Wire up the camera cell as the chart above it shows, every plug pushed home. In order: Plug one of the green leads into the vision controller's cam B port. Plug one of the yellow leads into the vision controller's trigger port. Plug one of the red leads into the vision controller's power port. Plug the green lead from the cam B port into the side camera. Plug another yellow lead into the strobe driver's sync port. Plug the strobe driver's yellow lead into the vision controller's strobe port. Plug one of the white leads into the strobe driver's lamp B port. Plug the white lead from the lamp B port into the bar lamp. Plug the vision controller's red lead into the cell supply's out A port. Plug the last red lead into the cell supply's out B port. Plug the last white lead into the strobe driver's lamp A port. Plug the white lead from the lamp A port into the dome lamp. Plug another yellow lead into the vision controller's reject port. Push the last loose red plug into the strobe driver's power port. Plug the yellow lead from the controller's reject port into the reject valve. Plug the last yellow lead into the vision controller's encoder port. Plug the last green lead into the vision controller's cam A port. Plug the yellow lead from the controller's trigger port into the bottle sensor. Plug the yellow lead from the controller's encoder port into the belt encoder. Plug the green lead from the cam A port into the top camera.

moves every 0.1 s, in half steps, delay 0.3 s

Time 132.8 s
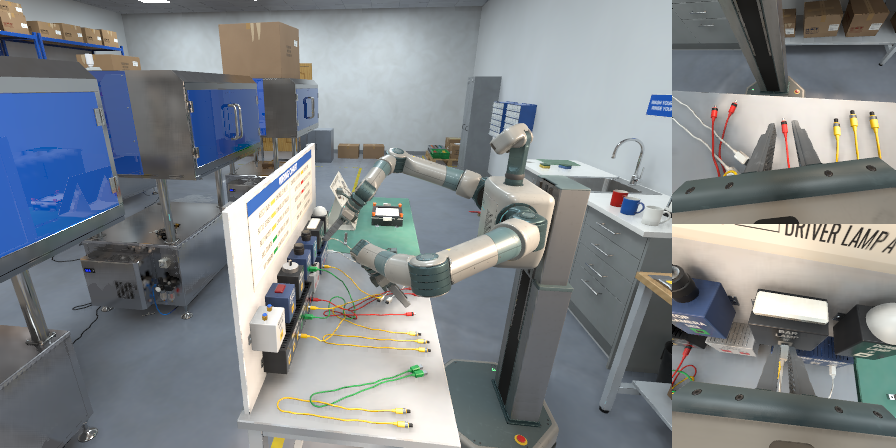C520 R488650612440580507512500599015e570578680 L564683540562578507511500401030e561612462

R498498501
R501498502
R504498501
hold
R504496501
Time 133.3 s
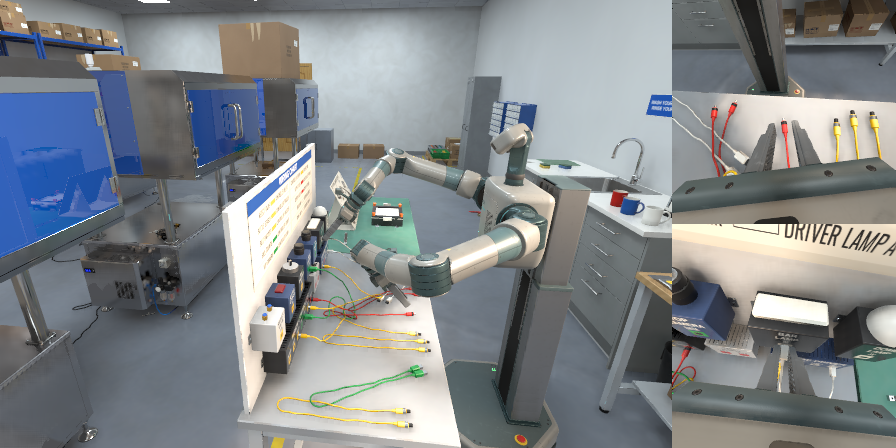C520 R487650613440579507512500599015e570579680 L564683540562578507511500401030e561612462

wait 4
R506494502
hold
hold
R506494502500500500515 L510508503499500502500
L517520505
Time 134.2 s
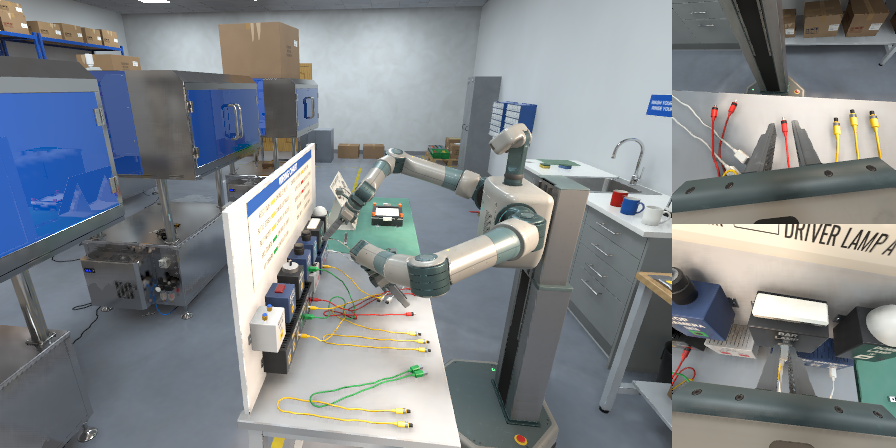C520 R487650613439579507512500599015e570579680 L564683540562578507511500401030e561612462

L527542506
R504500501 L531560507499500502500
L527562506
L520550504
L512530503
L506514502e499504502
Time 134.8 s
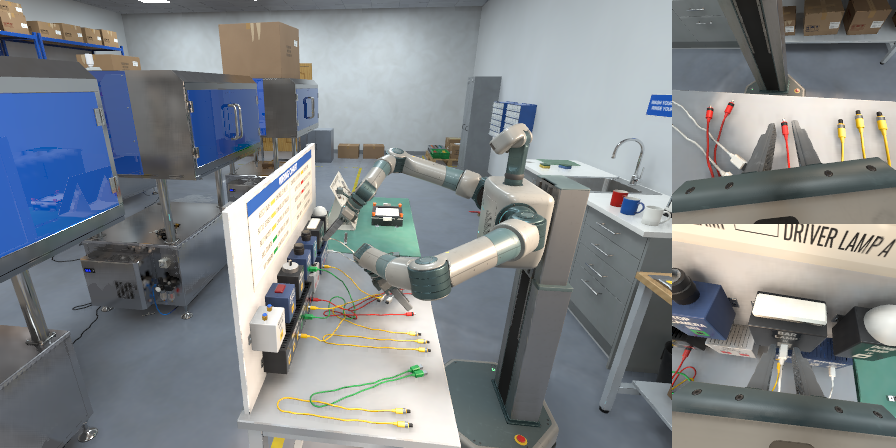C520 R488649613439579507512500599030e570578680 L567687540561579507511500401030e562615462

Le498498501
hold
hold
hold
hold
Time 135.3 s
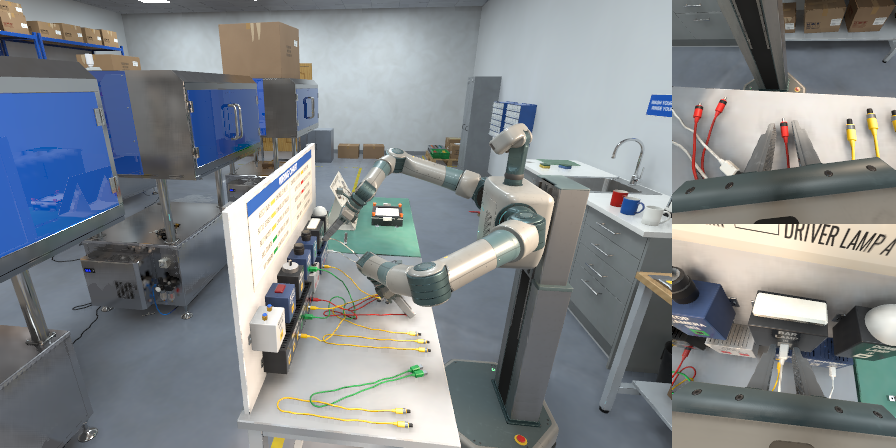C520 R488649613439579507512500599030e570578680 L569696541561579507511500401030e562618462

hold
R502498501
hold
R502500501
hold
hold
R501498502
hold
hold
L502498501500498500470
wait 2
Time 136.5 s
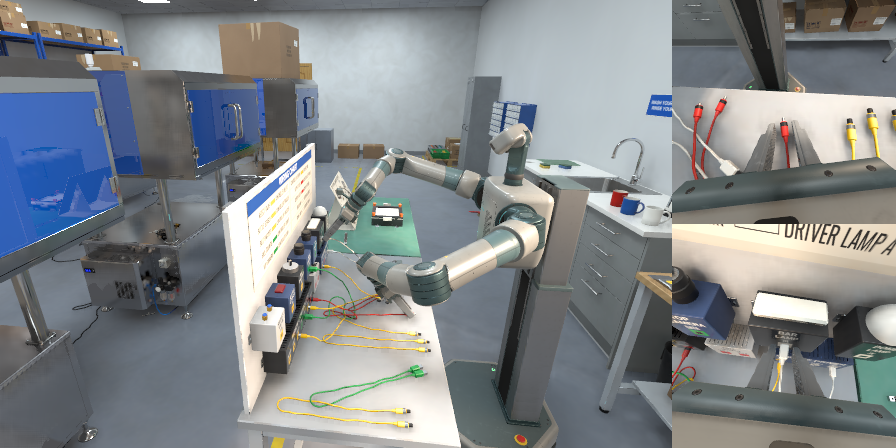C520 R487650613439579507512500599030e570579680 L569696541561579507511500401030e562618462

hold
hold
hold
R511486499e502488499 L502484501
R523470500 L502464501499500502500
R545452509 L499432502497498503500
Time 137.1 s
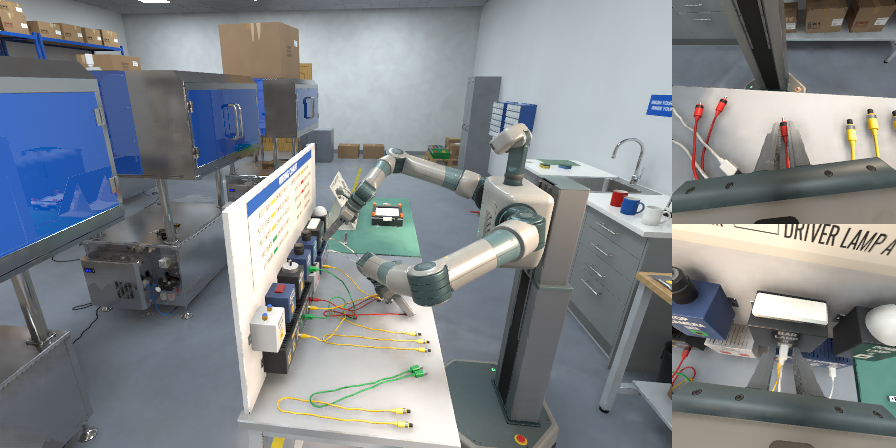C520 R487650613439579507512500599030e570579680 L569696541561579507512500401013e562618462

R565442526499500496500 L493406502494492505500
R584452560498500491500 L482404503485478510500e500436492
R598470591498500485500 L470414504477464516500e497430495
R607488617497500480500 L454434507467446521500
R610498628498500479500e588496620 L441446508460432528500
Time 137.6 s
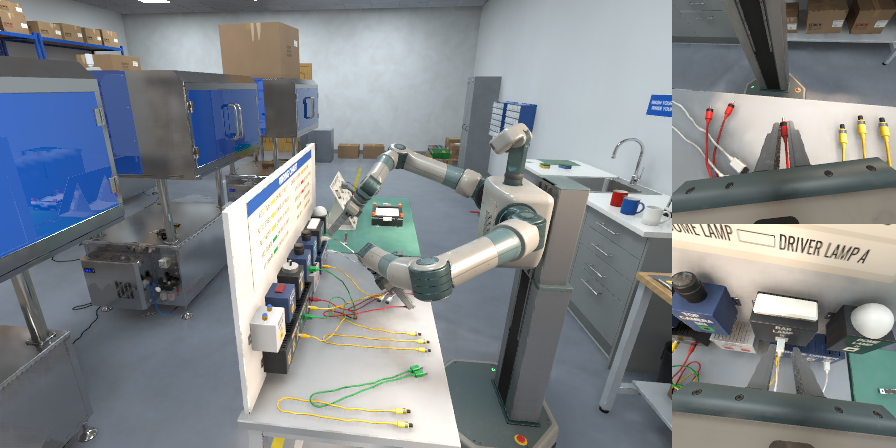C520 R493644614439579507512500599030e573574683 L569687541560580507514499401013e563614460

R613502633498500479500e597504622 L433454507459422532500
R614504636498500479500e605508618 L427456506461416534500
R616504636497500476500e612514614 L427458506466412536500
R615504634497500476500e616518607 L426458503471410535500
R610502628499500477500 L426458503477408535500
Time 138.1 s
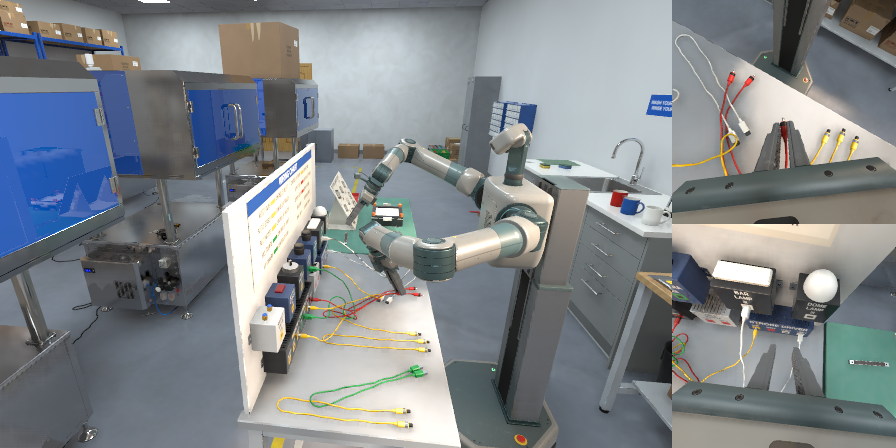C520 R515640637449586505512501599030e588570705 L558673542542591508554482418013e563599459

R601502617498500479500 L424456503484406535500
R581502593499500483500 L424456503487404536500e510450501
R558502565 L422456502494404536500e510454501
R535500537 L423456500500404535500e512454501
R518500518501502496500 L425456499504404535500
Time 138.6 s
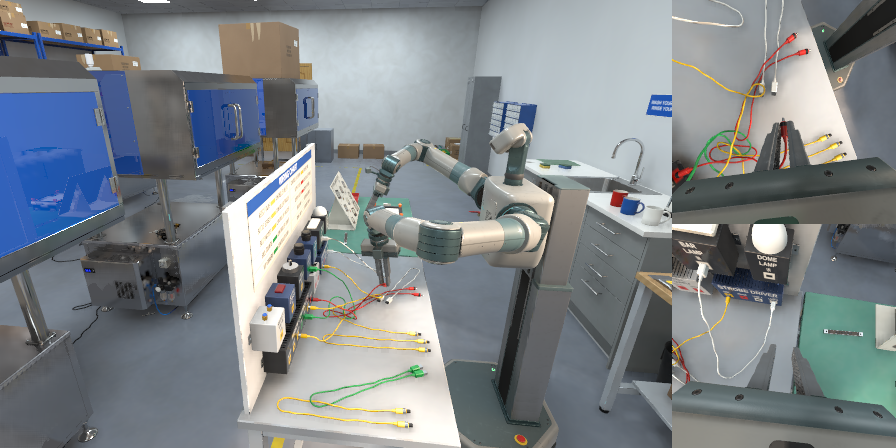C520 R536641663462592504511501599030e611574726 L543665543514599508595489470013e565587459

L425456499510404536500
L425454499516404536500
L425456499523406536500
L425454499527408535500
L426454497532410534500e506492495
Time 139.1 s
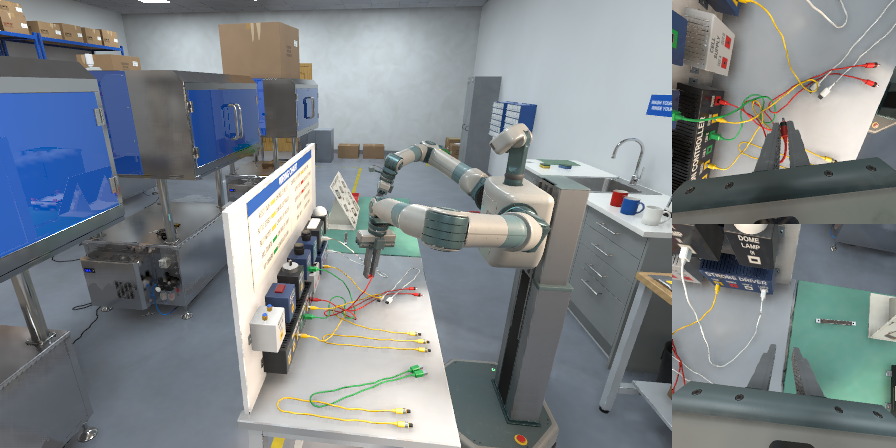C520 R541641669465594504512501599030e620577732 L527657543484598508593512535013e567579459

L428454498537412536500
L429452500542416535500
L432452503544422534500
L442454512540436528500
L456460522531454522500
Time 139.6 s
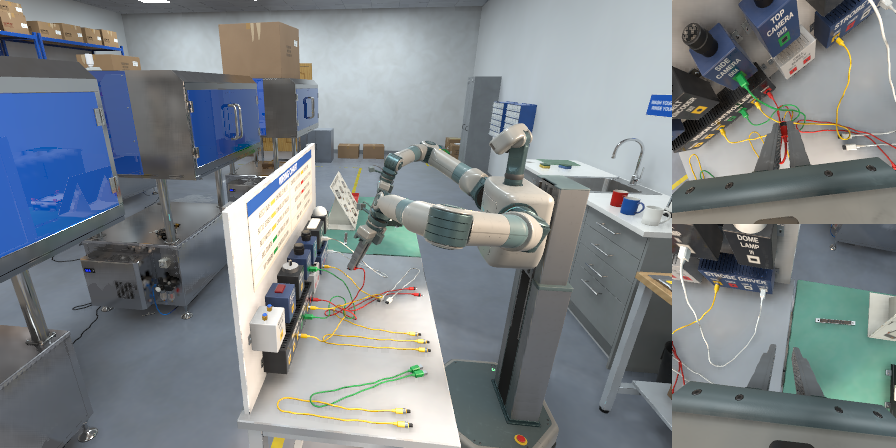C520 R541642669465594504512500599030e620577732 L514649543459591508555518582013e569576458

L471482542519472514500
L482510559e460504557
L489554578e446518576
L492590590e437538592
L492618591e435562593
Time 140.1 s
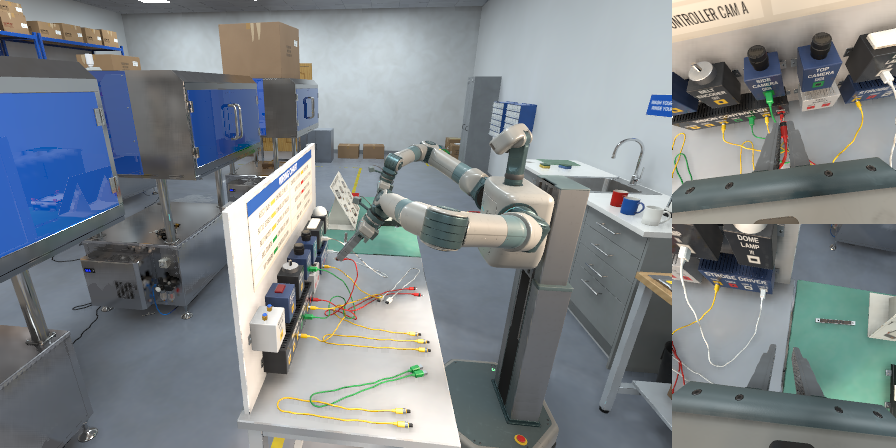C520 R541641669465594504512500599030e620577732 L502641547440580508514501599012e567578460

L491634587e439578593
L487640573e449588583
L479638558e459594567
L461616541e471578556
L446592526
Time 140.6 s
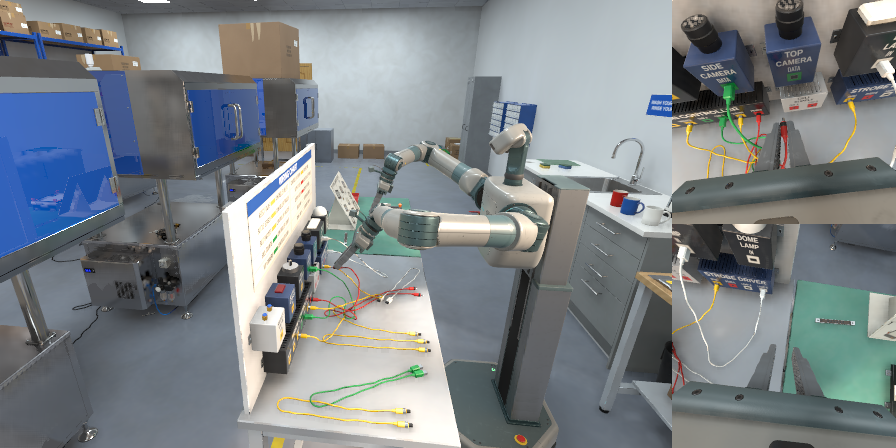C520 R541642670465594504512500599030e620577732 L499661564440579507512501599013e555586476

L443560517
L450536508
L468518503
hold
hold
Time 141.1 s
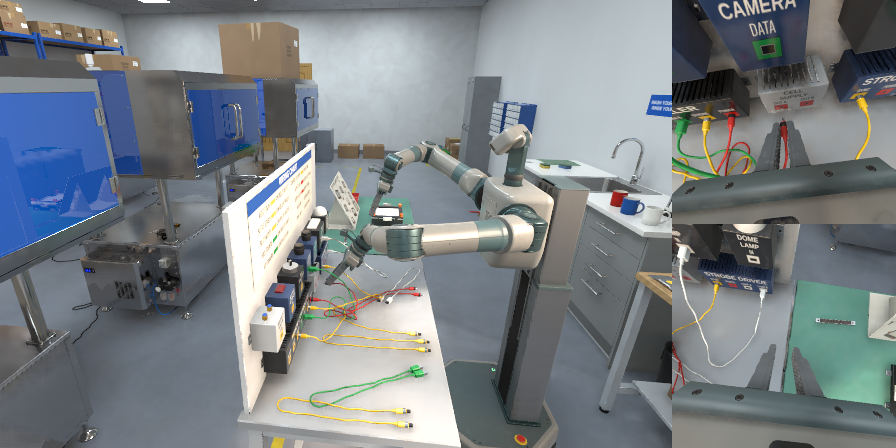C520 R541642670465594504512500599030e620577732 L490682572440579507512500599013e549600488

hold
hold
hold
hold
R501498496 L501498496
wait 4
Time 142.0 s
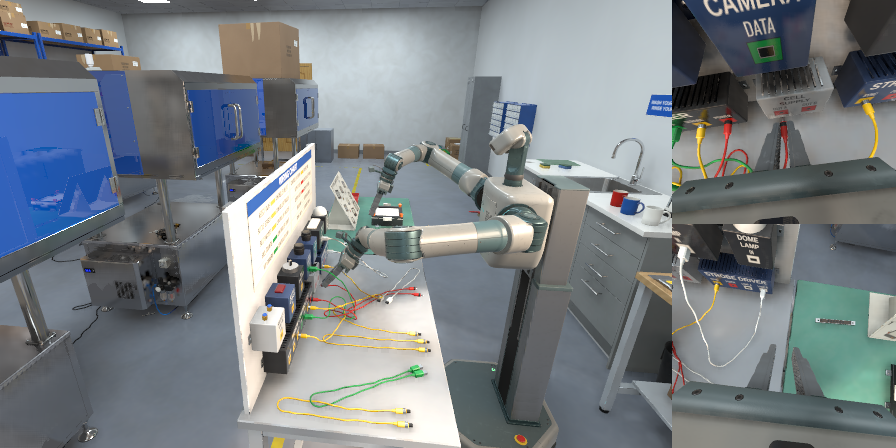C520 R541642669465594504512500599030e620577732 L487683572439579507512500599013e549602489

L495498496
L489498495502498501500
L485498495
L484498497
L484496499
L483496501
L483496501
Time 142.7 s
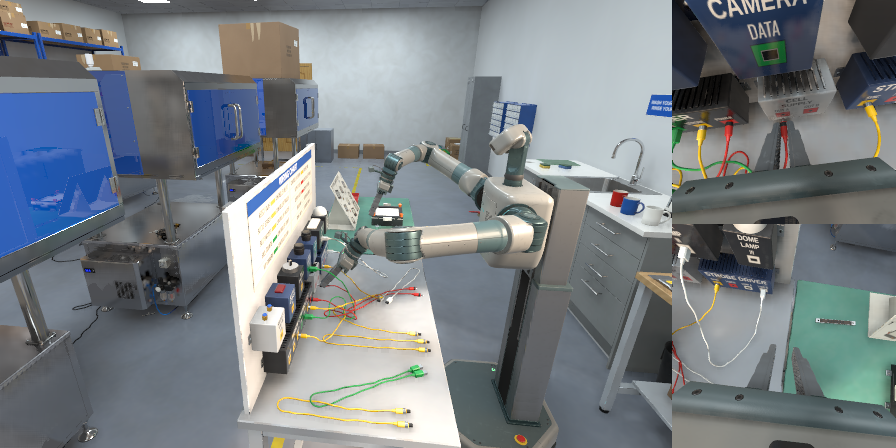C520 R541642669465594504512500599030e620577732 L486683572439579507512500599013e549602489

L480498498
L477498500
R499498498 L475498499
hold
hold
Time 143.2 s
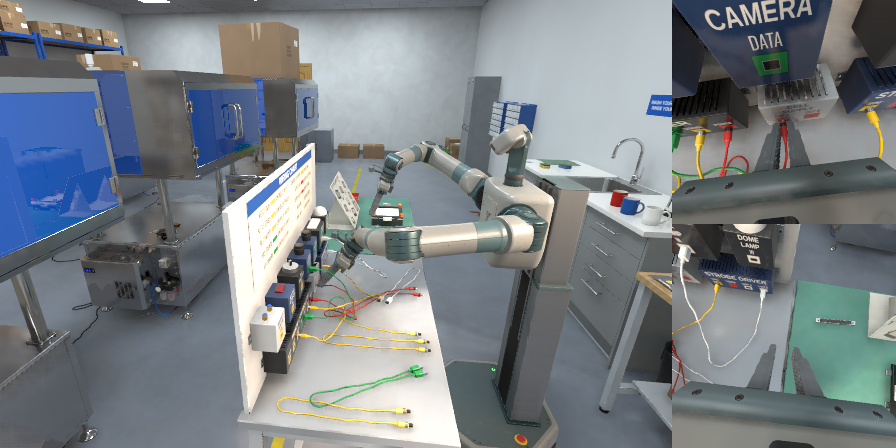C520 R542641669465594504512500599030e620577732 L483683572440580508512499599013e548603490

L493496496e499496504
L497496495
L502496494
L504496495
L504496495
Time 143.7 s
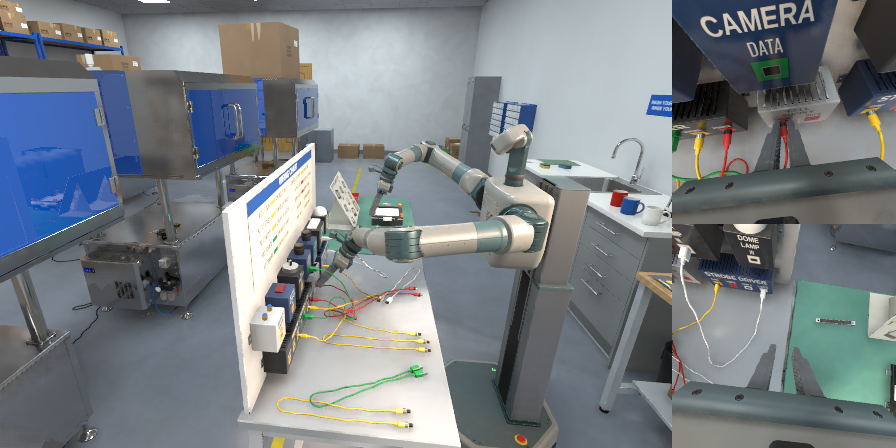C520 R541641669465594504512501599030e619577732 L482683572441580508512499599013e548603491

hold
hold
hold
R505500489503492497500 L504496495499500502517
R508506479506482493500
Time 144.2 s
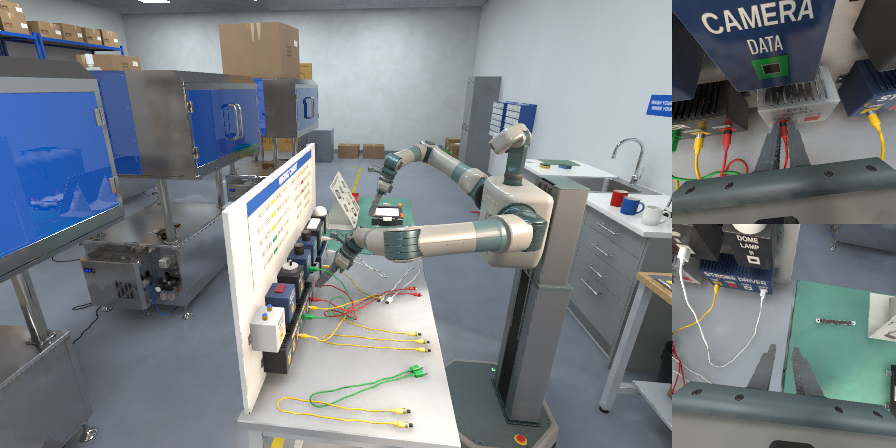C520 R541642669465594504512501599030e619577732 L482683572439579508512499599013e548602490

R515514463512464487500
R520522447518448482500e449484466
R524530434522430475500e434482456
R529536423521420471500e424484446 L502496499
R533538418520412468500e419490441 L509486498
R535540416518410468500 L522472496
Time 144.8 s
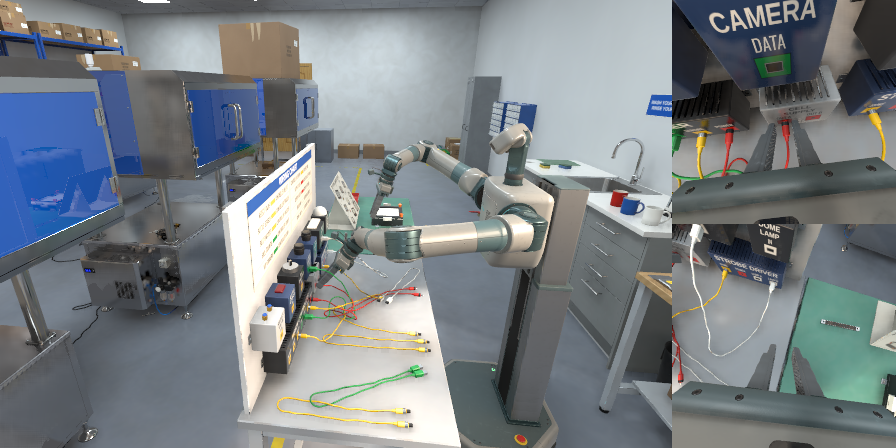C520 R543644665470595504496495600030e615575729 L482683572439579508512500599030e548602490

R535538416513408469500 L547448489
R535538416510408467500 L573428478499500498500
R537538415506408466500 L601422463499500496500e523448444
R537538415503408468500 L622426448498500491500e530444432
R537538417499408466500 L632432433499498489500e539442426
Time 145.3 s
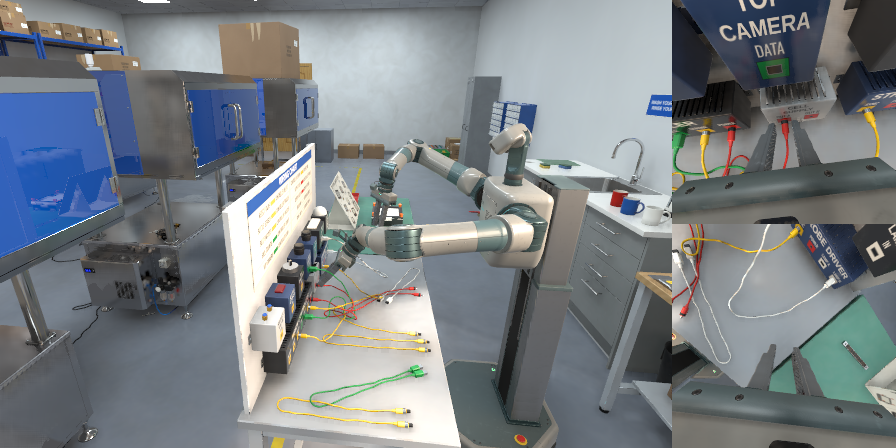C520 R548651649488599505440489579030e600573718 L485680571439579508512500599030e549600488

R537540417497408468500 L636434421498498487500e546446414
R536538419493408467500 L630432411498500485500e557448406
R536536419489408466500 L623430401497500482500e567448401
R536538421485408466500 L611428391497500480500e579452394
R536538421481408465500 L599424383496500478500e591456389
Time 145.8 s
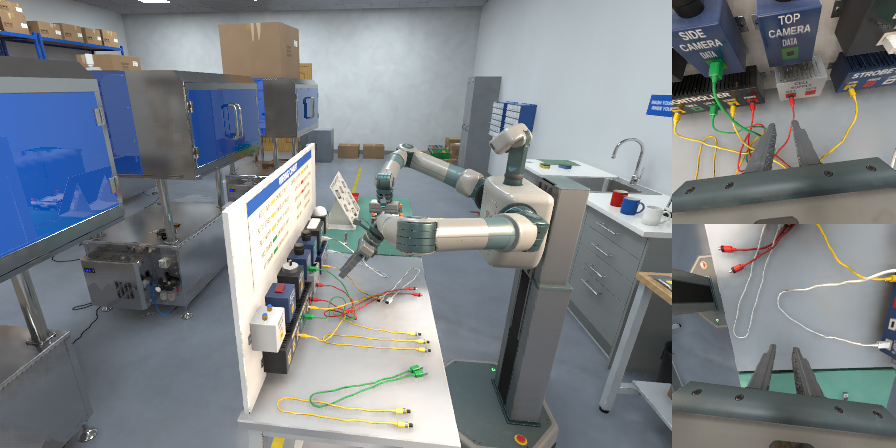C520 R555660633508600506404506527030e585577705 L508665561442581507512499599030e555589475

R537538423479410467500 L578424375497500476500e602466386
R535536423475412465500 L552426372497500476500e604478395
R537536423471412464500 L510436382497500476500e587490415
R535536423469414464500 L472448398496500478500e561498443
R535538425465414465500 L453466426497500482500e531500472
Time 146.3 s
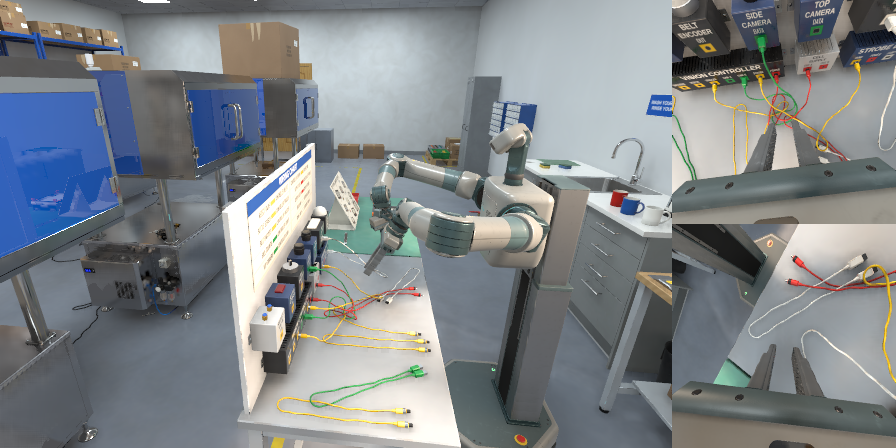C520 R562667617526596508411527463030e573587690 L528651540453588506512500599030e572580453

R532538426462416466500 L456480452
R534536427458418465500 L471490477500500494500
R534536427456420464500 L486492490
R533534430456426466500
R529532438457434469500
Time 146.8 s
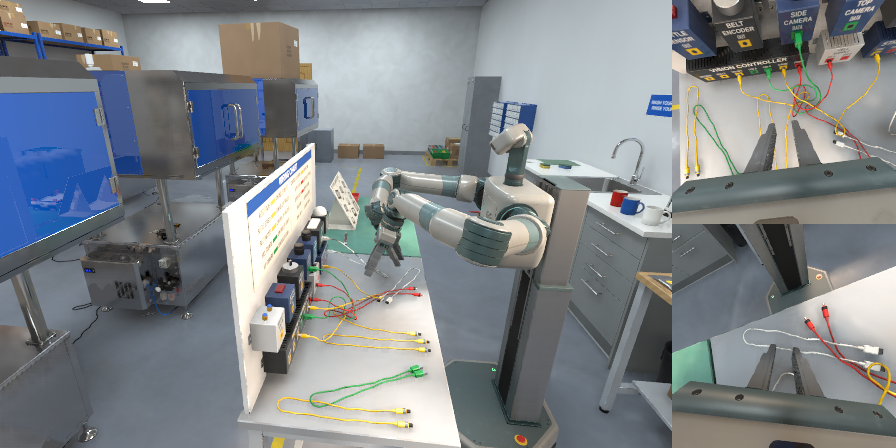C520 R568675602544589510456531415030e565602675 L525642521465594505512500599030e584579441

R522524452465448477500e494556444
R516516465473464484500e497536462
R509508482484480491500
R507504492
hold
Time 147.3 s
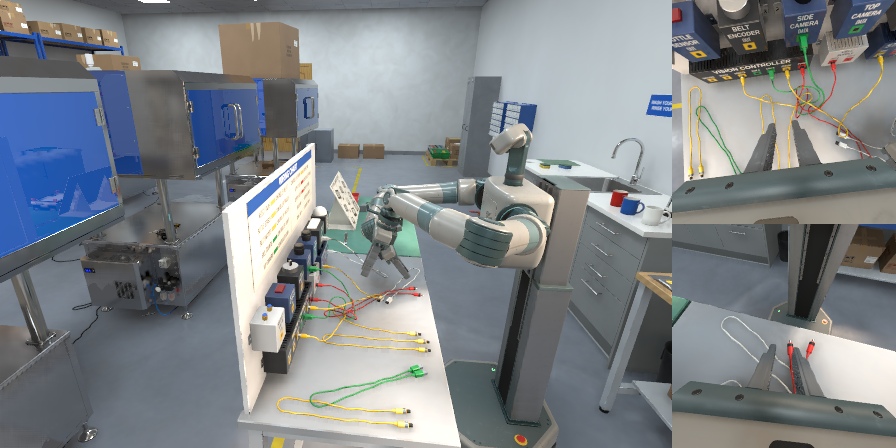C520 R574682588559580511508508401030e561618661 L523641519466594505512499599030e584579440

hold
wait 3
L503498505
R503498505
hold
L503498505
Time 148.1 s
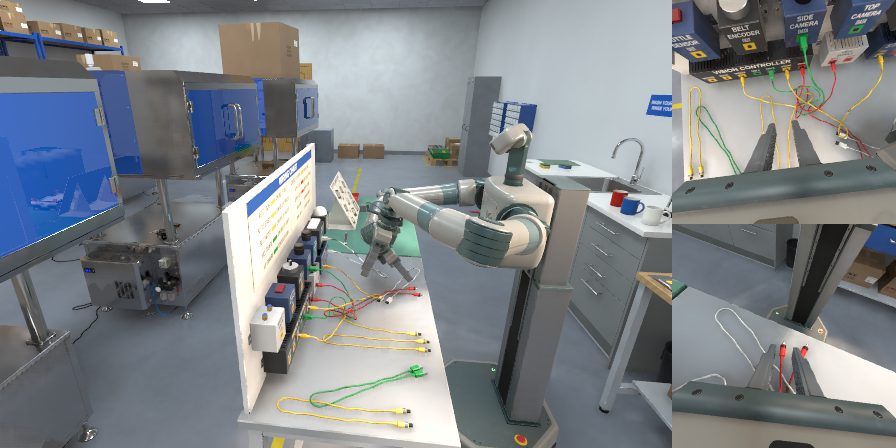C520 R575683586561578511517500401030e561620659 L523641519466594505512499599030e584579440

hold
hold
hold
R508510502
R514524502
R526546504
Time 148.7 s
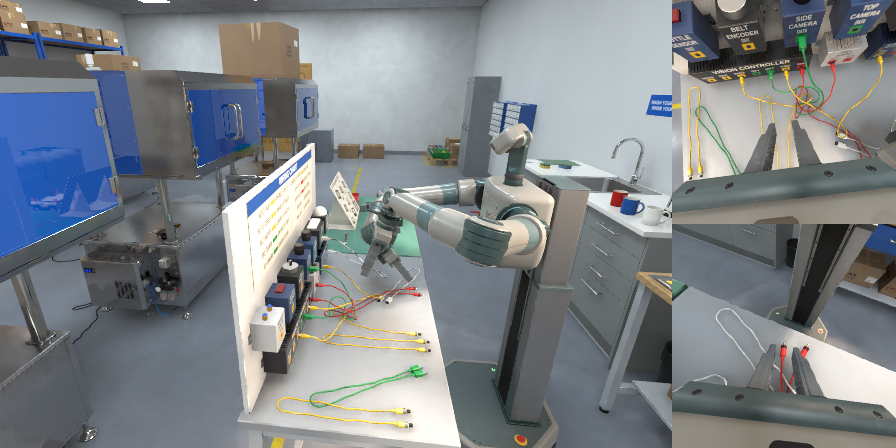C520 R575683586561578511517500401030e561620659 L523642520466594505512499599030e584578441

R532560505
R528560504
R518550503
R510532503499500502500
hold
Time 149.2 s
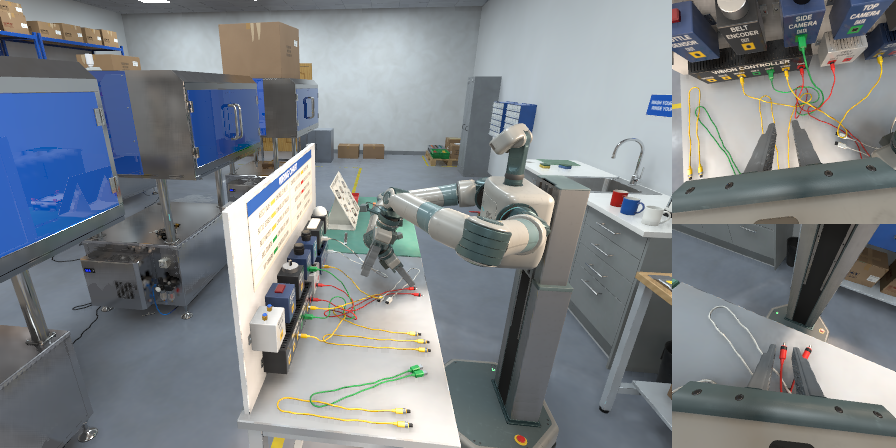C520 R578690586561578511517500401030e562624660 L523642520466594505512499599030e584578441

hold
hold
hold
R502498501500500500470
hold
hold
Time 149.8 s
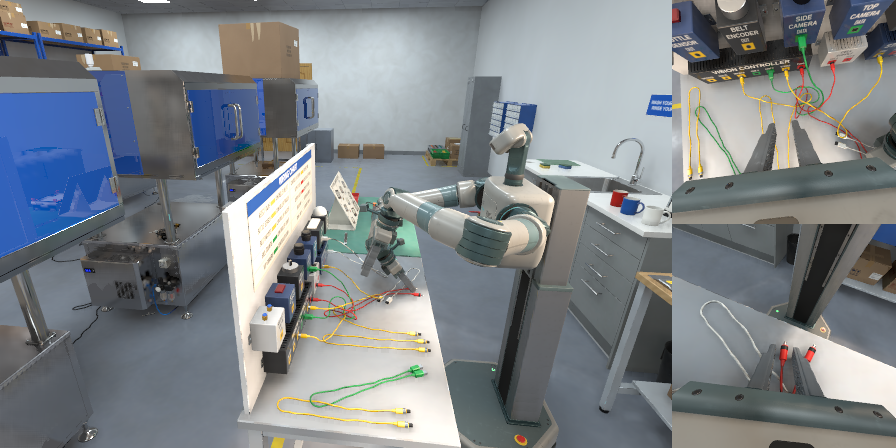C520 R580696587561579511517500401030e563629660 L523642520466594505512499599030e584578441

hold
hold
hold
R501484502 L501498488
R501464502 L499498475
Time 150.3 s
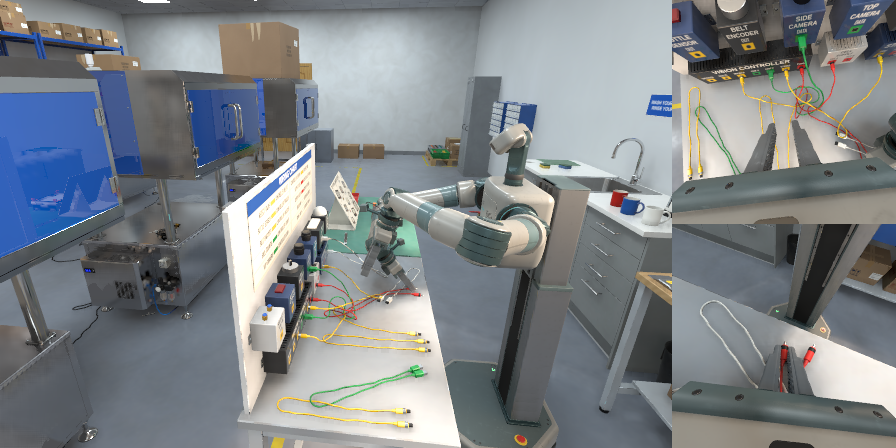C520 R580696586561579511517500401012e563629660 L523642520466594505512499599030e584578441

R500432500501504502500 L499496462
R496408499507510506500e489436503 L499496460
R487406496515522513500e487420500 L500496471
R477420493525536520500 L500498485
R466440488533552529500
R458454486539566537500
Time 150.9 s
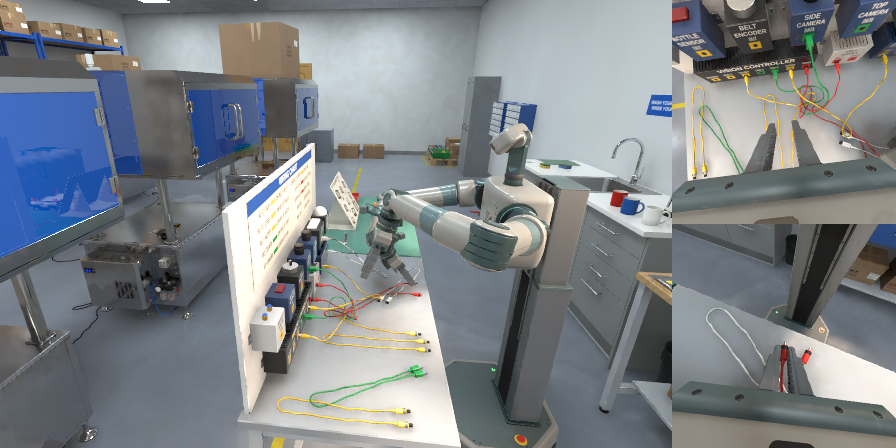C520 R580689586560579510516501401012e562623661 L523642516466594505512499599030e587580438

R453464482539576543500
R449466483539580545500
R447468482536584546500
R445468482532586547500e503408476
R445468482526588545500
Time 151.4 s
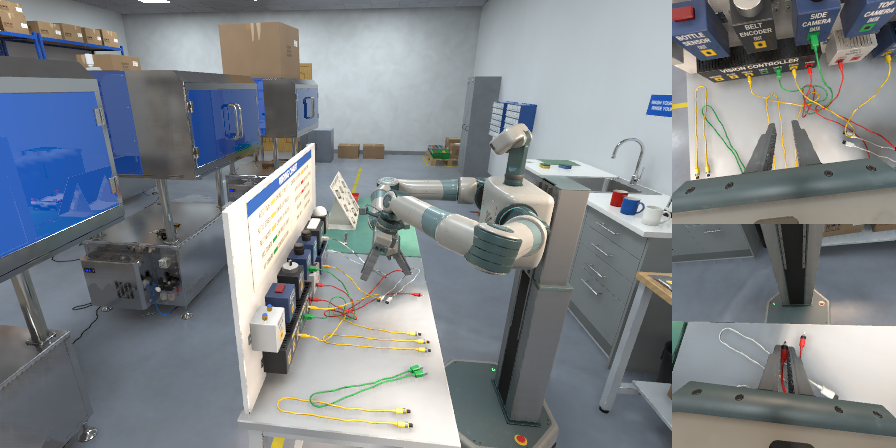C520 R573675584547588510477523405012e560606659 L522642513466594505512499599030e588581437

R445466482522590546500
R444466484517592547500
R444466486514592546500
R444466486507592546500
R444466486503594545500
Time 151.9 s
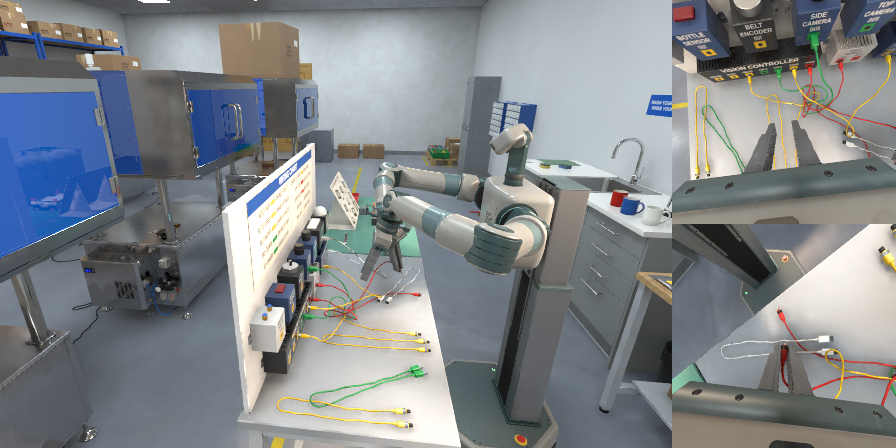C520 R561669580524597510422525442012e561588655 L522642513466594505512499599030e588581437

R444466486499594546500
R444466486495594546500e517436476
R444464486489592545500e517440476
R445464488485592545500
R445462488481590544500
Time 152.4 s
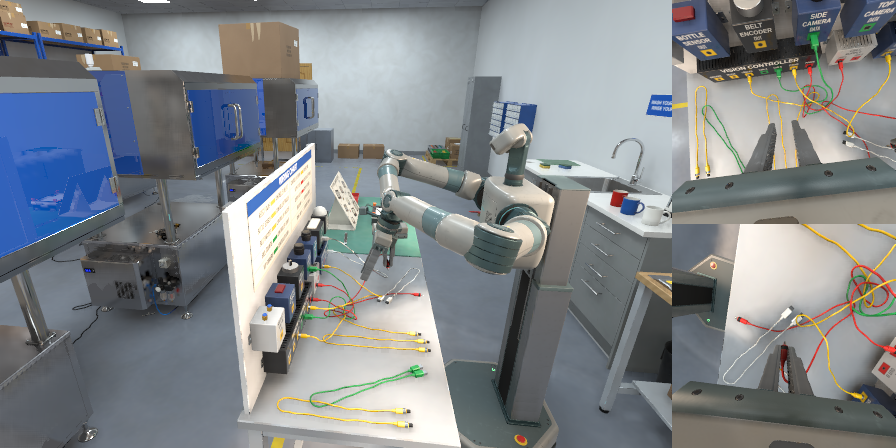C520 R550663576499600509400498503012e563574652 L522642513466594505512499599030e588581437

R445464488476590545500
R445462488470588545500
R447462489466588544500
R447462489462586545500
R447466489458584544500
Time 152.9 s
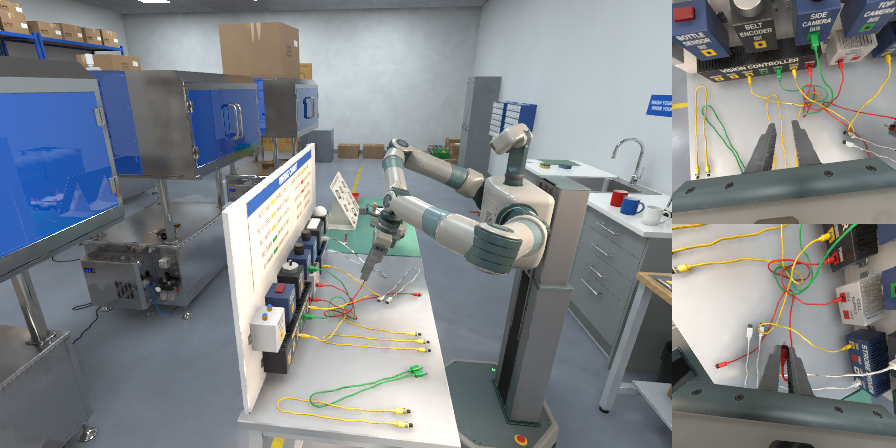C520 R538656574474596508426474562012e567563647 L522642513466594505512499599030e588581437

R443476494457578541500e501496482
R439494503457570539500e495512490
R428530518463556533500e482538503
R420564533470540524500e473566515
R413596547481524515500e468586524
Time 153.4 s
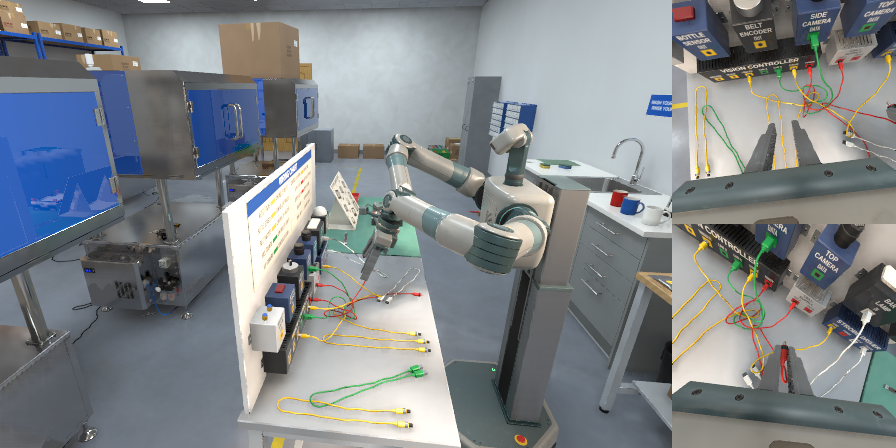C520 R527650571451587507482481597012e569559644 L522642513466594505512499599030e588581437

R413616556489512509500e467598528
R413620556e470600524
R414614552e475596522
R415594542e480584511
R418574532
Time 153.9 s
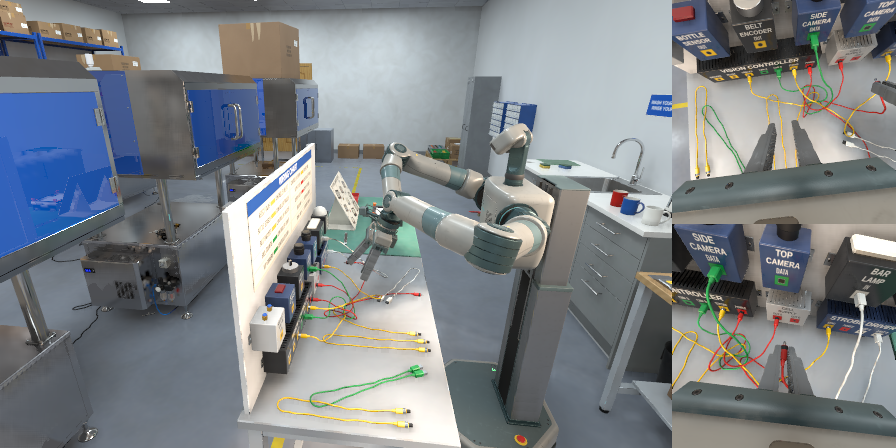C520 R510662577440579507511500599012e564570647 L522642513466594505512499599030e588581437

R429550521
R445534515
R466518509
hold
R495500503500500500500
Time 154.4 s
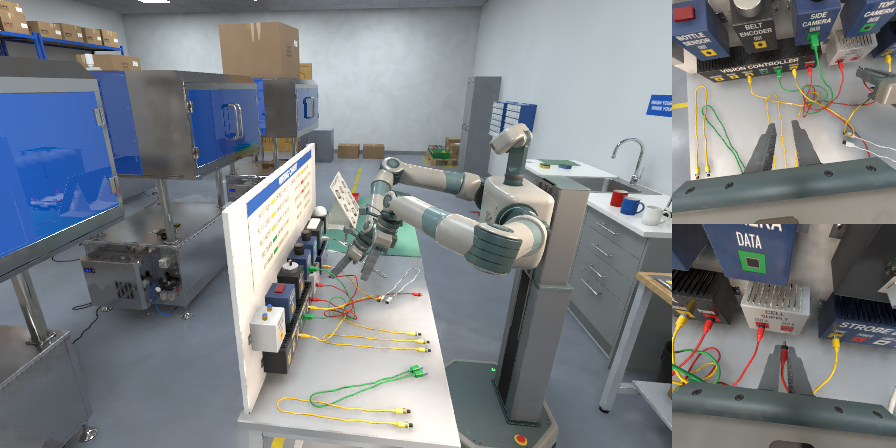C520 R493681584439579507512500599012e560585649 L522642513466594505512499599030e588581437

hold
hold
hold
R498498501
R491498502
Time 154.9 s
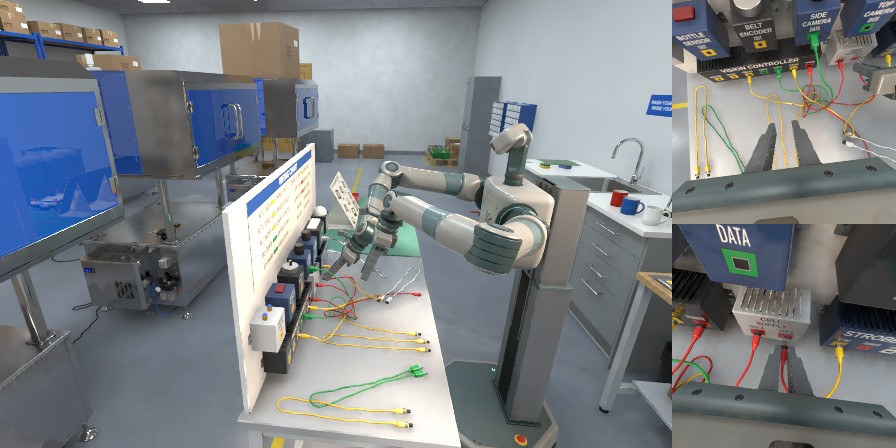C520 R489683585439579507512500599012e560588649 L522642513466594505512499599030e588581437

R487498502502502501500
R487498502
R484498504
R484498504499500502500
R482498505
